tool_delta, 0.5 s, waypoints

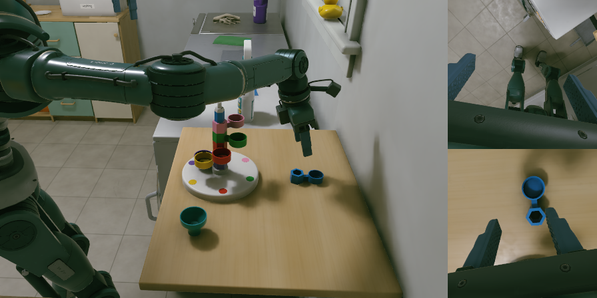R 189 473 744, 25 97 3, 11 1 -99, 56. L -306 261 1175, 0 100 0, 60 0 -80, 110. Base. Camera 573, 0 55 84, 100 0 0

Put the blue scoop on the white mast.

R520520561497511513500 L500500500 B500500500
